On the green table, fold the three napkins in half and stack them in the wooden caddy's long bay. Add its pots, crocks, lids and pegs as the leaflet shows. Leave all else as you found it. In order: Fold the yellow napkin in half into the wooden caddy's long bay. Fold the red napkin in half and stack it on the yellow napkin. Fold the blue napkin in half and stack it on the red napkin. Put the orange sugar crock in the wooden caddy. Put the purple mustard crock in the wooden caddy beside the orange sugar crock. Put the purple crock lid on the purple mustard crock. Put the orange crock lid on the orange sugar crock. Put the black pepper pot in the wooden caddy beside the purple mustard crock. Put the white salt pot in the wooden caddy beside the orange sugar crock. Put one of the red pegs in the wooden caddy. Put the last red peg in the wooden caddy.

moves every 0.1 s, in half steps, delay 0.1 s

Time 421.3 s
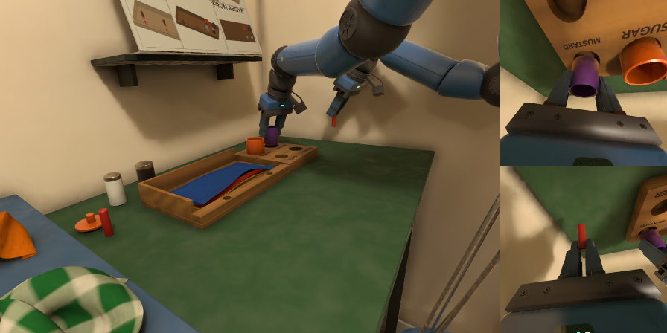C519 R566535471461585535433500426012e630511387 L513545458481590538412501453045e548484360

L499500497
L499502497
L499504497
L499506497
L501508498
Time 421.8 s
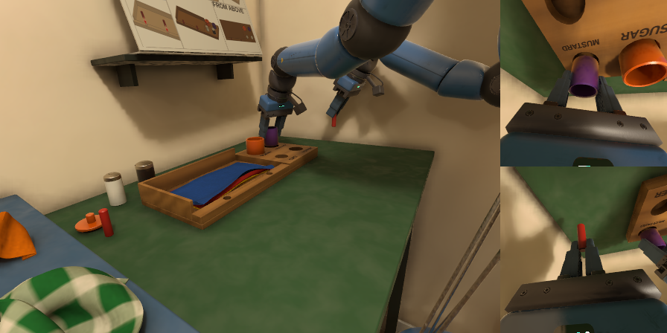C519 R566535471461585535433500426012e630511387 L513546458481590538412501453045e548484360

L500508500
L500508500
L500508500
L501510498
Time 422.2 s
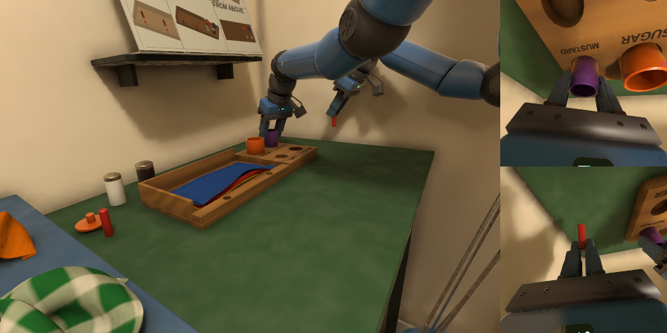C519 R566535471461585535433500426012e630511387 L513548458481590538412501453045e548484360

L500508500
L500508500
L500510500
L501510498
